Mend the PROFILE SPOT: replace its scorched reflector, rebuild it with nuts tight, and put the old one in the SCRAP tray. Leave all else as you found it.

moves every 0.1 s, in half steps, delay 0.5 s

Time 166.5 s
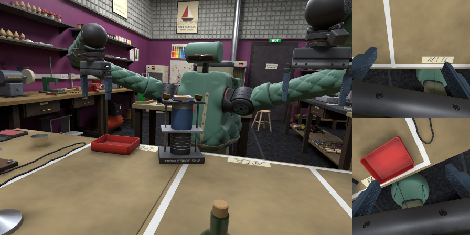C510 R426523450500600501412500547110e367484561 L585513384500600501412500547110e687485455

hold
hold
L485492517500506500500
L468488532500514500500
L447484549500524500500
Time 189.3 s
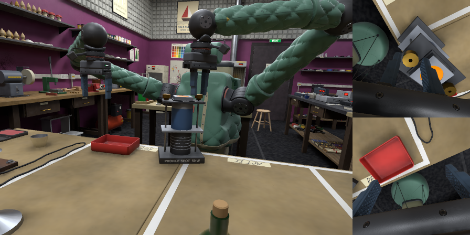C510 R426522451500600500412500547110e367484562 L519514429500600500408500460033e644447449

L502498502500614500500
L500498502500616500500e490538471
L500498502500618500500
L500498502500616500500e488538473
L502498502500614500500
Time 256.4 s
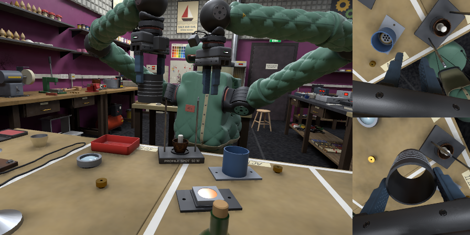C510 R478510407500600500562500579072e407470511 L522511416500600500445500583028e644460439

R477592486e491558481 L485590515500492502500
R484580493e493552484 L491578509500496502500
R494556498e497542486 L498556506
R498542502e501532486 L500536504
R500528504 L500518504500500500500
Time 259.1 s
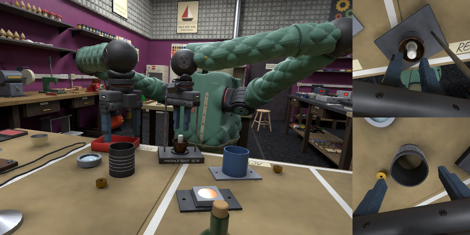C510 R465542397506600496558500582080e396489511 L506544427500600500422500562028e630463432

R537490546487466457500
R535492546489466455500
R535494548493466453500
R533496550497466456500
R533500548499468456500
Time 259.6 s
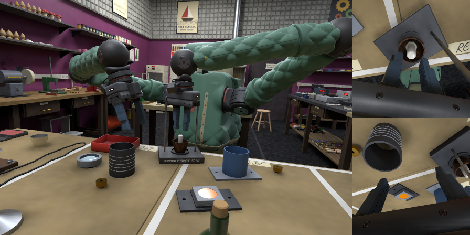C510 R474537407541590486533500594080e382504521 L506544427500600500422500562028e630463432

R529504544501472460500
R524514538502476468500
R514532525501484480500e506560496
R509554513
R518574507500498496500
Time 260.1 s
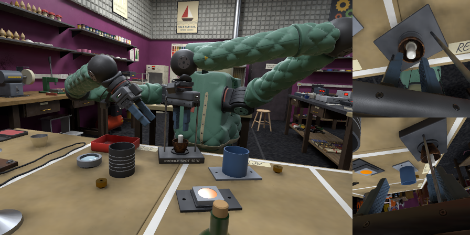C510 R483536419575566498503500600080e376528525 L506544427500600500422500562028e630463432

R536584506
R554570507
R564548508
R556526508
R542522509
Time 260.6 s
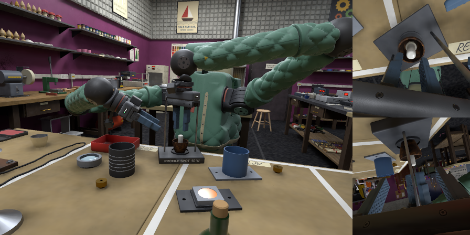C510 R488547426586550510488500599080e377544526 L506544427500600500422500562028e630463432

R520516505
R508514503
R502508502e506504492
hold
hold
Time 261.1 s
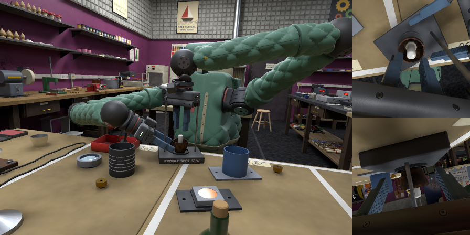C510 R501560427586549510488500599080e381551522 L506544427500600500422500562028e630463432

hold
L500512502
L500524502
L500532502
L500530502
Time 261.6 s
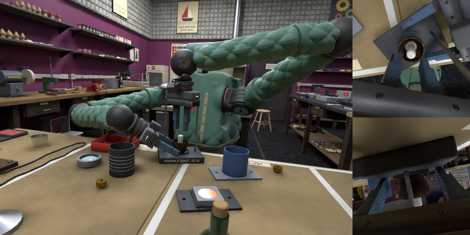C510 R503562427587549510488500599080e381551522 L506544427500600500422500562028e630463432

L500524502e485512489
L500516502e486506493
L500508504
hold
hold
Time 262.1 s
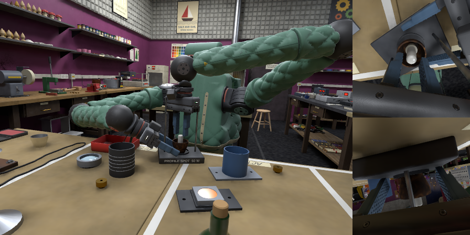C510 R503562427587549510488500599080e381551522 L506551427500600500422500562028e629466430

L500496502500500500471
hold
hold
hold
hold
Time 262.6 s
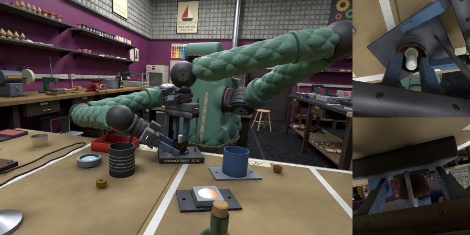C510 R503562427587549510488500599080e381551522 L506553427500600500422500562028e628466430

hold
L500494502
L500490502
L500486502
L500482502
L500484502
L500488502
L500486502
L500482502
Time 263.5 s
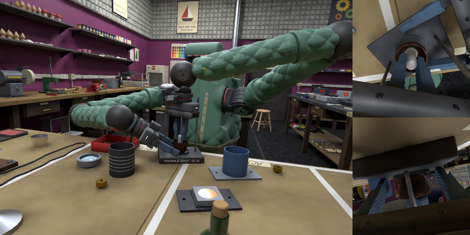C510 R503562427587549510488500599080e381551522 L506552427500600500422500562016e628466430

L500480502
L500480502
L498486502
hold
hold
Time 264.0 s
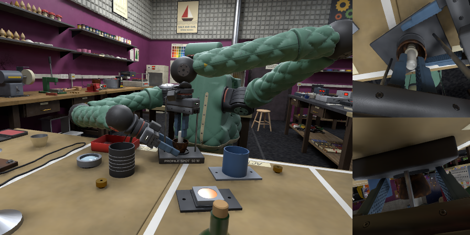C510 R503562427587549510488500599080e381551522 L506548427500600500422500562016e629465430

hold
R486490501 L500474504e492492501
R468472498 L500448502e495484508
R442452496 L502416504e501478514
R426442497 L504396504e503474516
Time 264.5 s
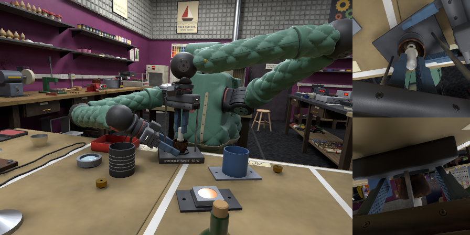C510 R503562427587549510488500599080e381551522 L506546427500600500422500562016e629464431

R438426498 L510386501e507472518
R462414498500500502493 L518386497e511476519
R486422499500502504500 L533392490e519482519
R502436500499506508500 L545398487e529488520
R516454501499516522500 L563410480e543500519
R524466500498526534500 L580426475e555512518
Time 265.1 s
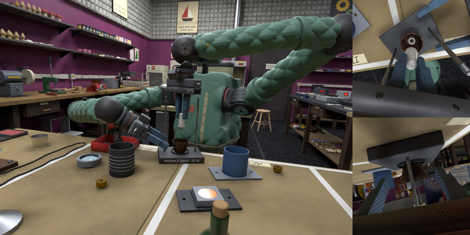C510 R490552426586549510488500599080e377545526 L506528427500600500422500562016e633457436

R528474500499532542500 L596452470e567526514
R530480502503532544500 L604476469e571536511
R528484502507534545500 L606498465e576548509
R526488502509534545500 L602514466e572554509
R526488504511534545500 L592524470e564554508
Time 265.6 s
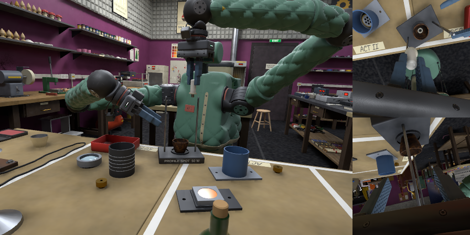C510 R489536425581559503496500600073e376527526 L518502423500600500422500562016e646454444

R526488508513534543500 L576524477e550546507
R525490510515534543500 L555522483
R523494510519534541500 L535514492
R523498512522532539500 L514506497
R521504511520528533500
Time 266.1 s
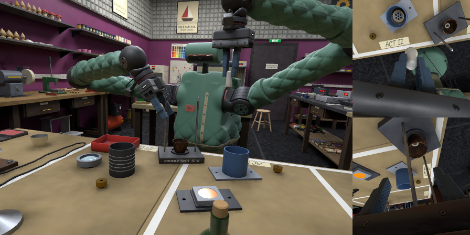C510 R498532425545588487530499596073e384495522 L548500413499600500422499562016e667466449

R515514509514520525500
R510526507511514515500
R504548506506508506500
R502564504502502502500
R500558504e501530480 L500496504
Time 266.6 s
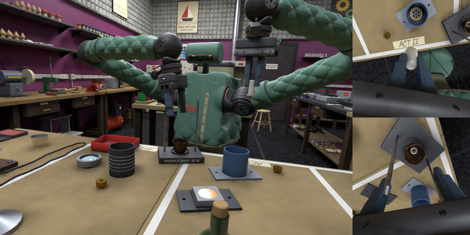C510 R504531427508600495557500582073e404472513 L557505410500600500422500562016e674472450

R500540502e505520484
R502518504e505514488
R500504504e503514490
hold
hold
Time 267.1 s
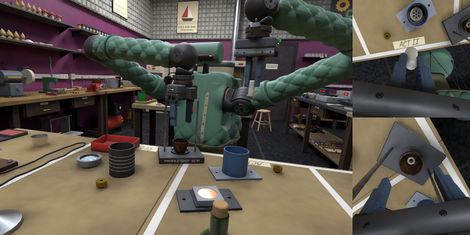C510 R506543428500600500562500578073e409473507 L556505410500600500422500562016e674472450

hold
hold
R500512502
R500526502
R500534504
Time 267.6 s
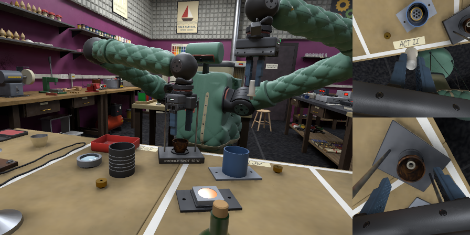C510 R506547428500600500562500579073e408474507 L557504411500600500422500562016e674472450

R500532502
R500526502
R498518504
R498508504
hold
hold
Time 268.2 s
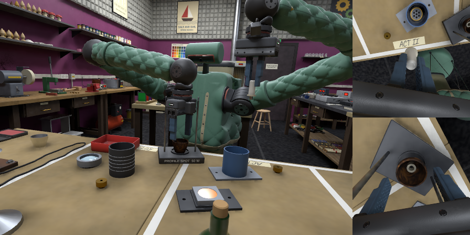C510 R506553428500600500562500579073e408477506 L557505410500600500422500562016e674472450

R500498502500500500478
hold
hold
hold
hold
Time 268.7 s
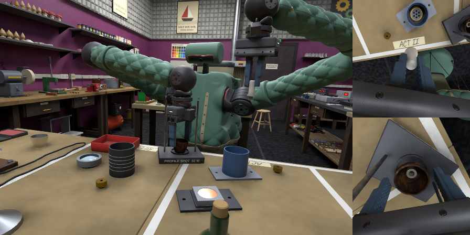C510 R506557428500600500562500579073e408479505 L557504411500600500422500562016e674472450

hold
R500496504500500500495
hold
R500496502
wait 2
R500478504
R500454504
R498426502e510472507
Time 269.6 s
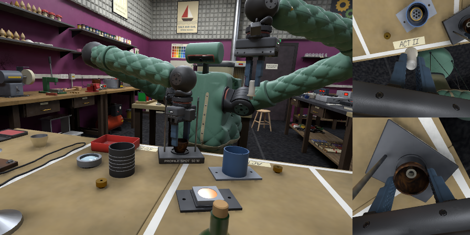C510 R506557428500600500562500579054e408479505 L557504411500600500422500562016e674472450

R498406502
R500392504
R498390504
R494388504e515462513
R490390505e515460515
R481388509
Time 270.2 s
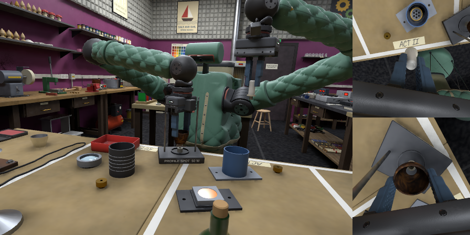C510 R506540428500600500562500579054e409472508 L557504411500600500422500562016e674472450

R471396512
R455410515
R439430520
R420468525e462504538
R410502528
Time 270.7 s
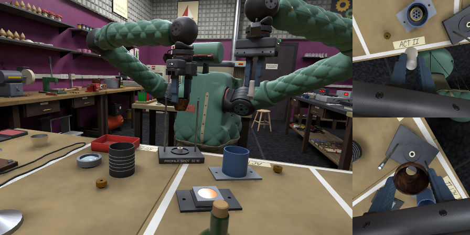C510 R504514428500600500562500579054e410461514 L557504411500600500422500562016e674472450

R406532528
R410550526
R418564525e446544531
R424572525
R428574523
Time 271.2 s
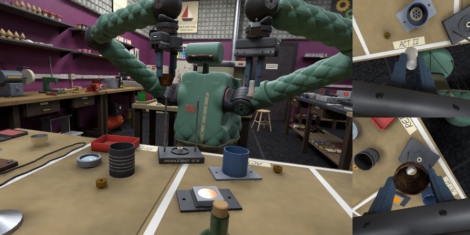C510 R487502433500600500562500579054e401459526 L556505411500600500422500562016e674473450

R428578521
R430580522e456552527
R434580522e462548526
R443572518e469542522
R455562515e473544514
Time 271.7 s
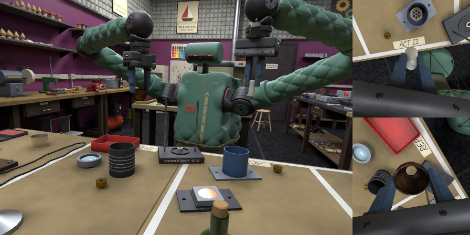C510 R463521439500600500562500579054e385470537 L557504411500600500422500562016e674473450

R467544512e482534507
R477530509e488524503
R488514505
hold
hold
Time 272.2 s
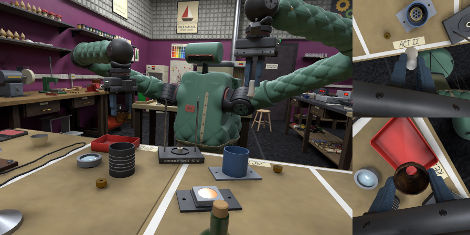C510 R449539443500600500562500579054e375481545 L556504411500600500422500562016e674473450

hold
R500516504
R500538504500500502500
R498558502
R498560502
R498552502e499524486
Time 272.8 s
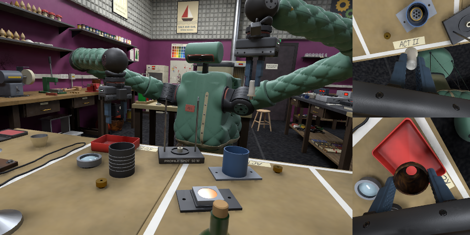C510 R446544444500600500562500579054e373484547 L557505411500600500422500562016e674473450

R500536504498500500500
R500524504
R500516502
R498508502
hold
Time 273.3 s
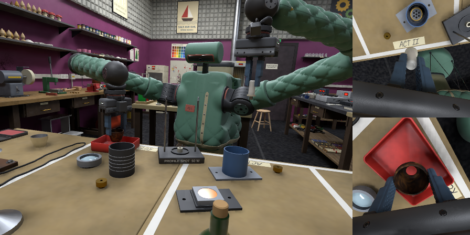C510 R446557444499600501562500579054e372489545 L556505410500600500422500562016e674473450

hold
hold
R500498502500500502514
hold
hold
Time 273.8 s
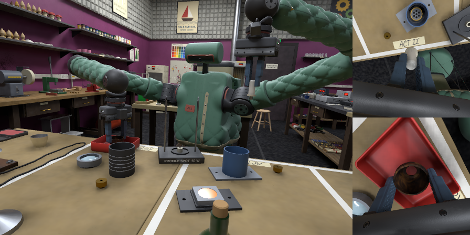C510 R446561444499600500562501579054e371491545 L557504411500600500422500562016e674473450

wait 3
R500488504
R500472504
R492462503
R478462503
R452470501500500498504
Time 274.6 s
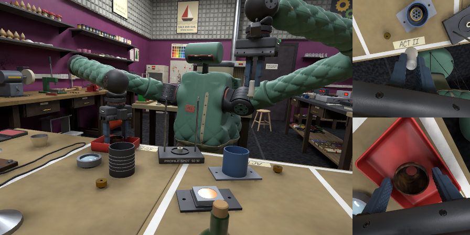C510 R446561444498600500562501579068e372491545 L557505411500600500422500562016e674473450

R420476501e484508531
R400484504e479512539
R394488503e480516537
R394494503e482520533
R390496501e484520531
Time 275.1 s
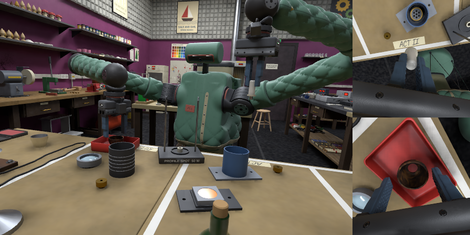C510 R443555444499600500562501579068e370489548 L557504411500600500422500562016e674473450

R392496501e486518527
R390496501
R392498503
R390500503500500500500
R400500504
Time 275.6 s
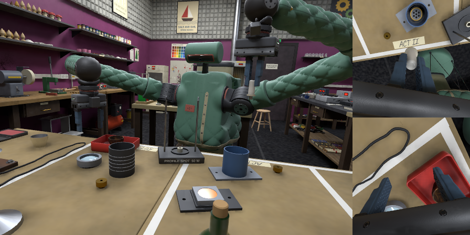C510 R416552444500600500562500579072e365492561 L556505411500600500422500562016e674473450

R414500502e496512504
R432500502e498508500
R450498501e501506492
R470500502e501508490
Re503502486
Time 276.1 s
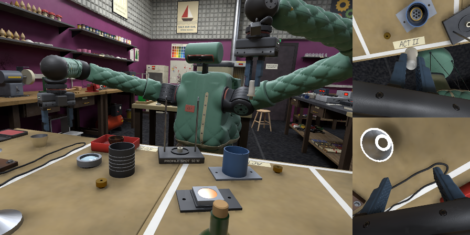C510 R387552443500600500562500579072e361497568 L556504411500600500422500562016e674473450

hold
hold
hold
hold
hold
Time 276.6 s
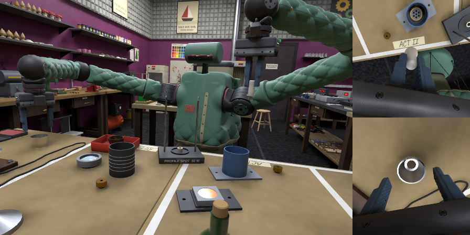C510 R373552443500600500562500579072e360497570 L556504411500600500422500562016e674473450

R502498500
hold
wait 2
R504512502
R506526500
R506534500
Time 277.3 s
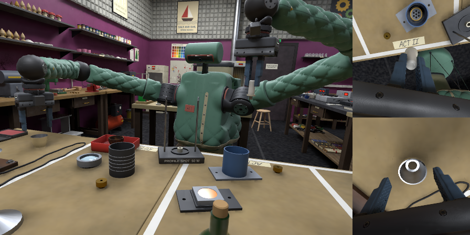C510 R374553443500600500562500579072e361497570 L556504411500600500422500562016e674473450

R504530500
R502526502
R500520502
hold
R502500502
R502496502500500500478
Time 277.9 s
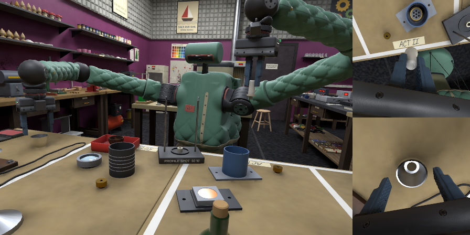C510 R375558443500600500562500579072e360500569 L556504411500600500422500562016e674473450

hold
hold
hold
hold
R500496502500500500493
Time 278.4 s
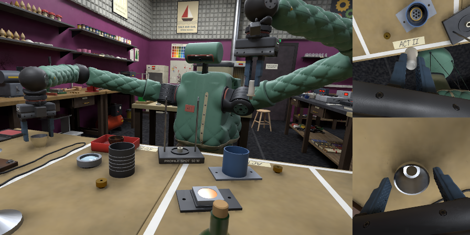C510 R375562443500600500562500579072e360501569 L556504411500600500422500562016e674473450

R500496502500500500504
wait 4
R508482503
R520462501
R544440497
R565430494e516468471
R577424493e518464469
R583422491e520464465
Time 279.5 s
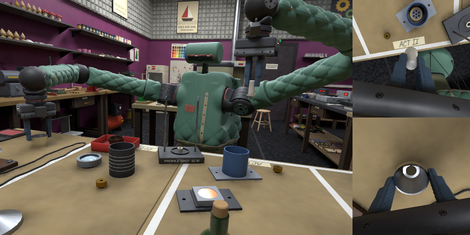C510 R375561443500600500562500579055e360501569 L556504411500600500422500562016e674473450

R587424492500500498500e523464461
R587424492
R589426492
R587432492
R589432492e531462454
